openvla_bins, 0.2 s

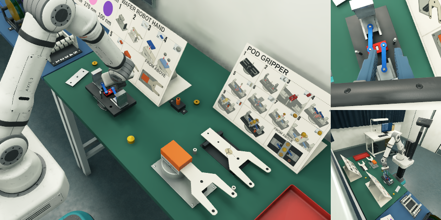R -197 -113 1419, -23 12 96, 89 -37 26, 27. Base. Camera 1142, 0 -65 -76

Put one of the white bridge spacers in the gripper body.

146 132 111 128 128 103 83 128 128 128
